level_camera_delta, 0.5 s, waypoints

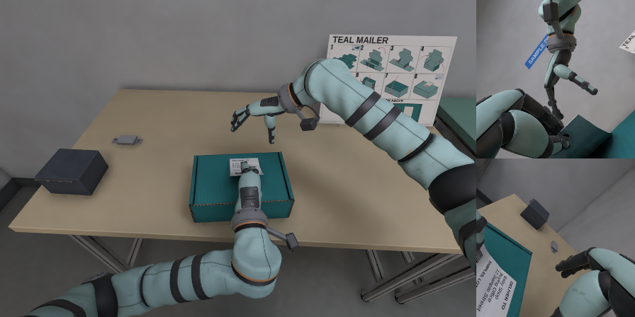R 36 362 425, -18 98 6, -94 -19 28, 81, tips 13 -10 103, 17 89 104, 3 90 106. L 22 396 321, -6 55 83, 6 83 -55, 0, tips 12 -35 104, 17 -44 105, 4 -45 105. Base. Head 0 40. Camera 529, 0 73 68, 100 0 0

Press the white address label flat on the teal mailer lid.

R438545494502500508499t500500501i500500500m500500500 L499519493488500500500t500492497i500506498m500503498 B500500500
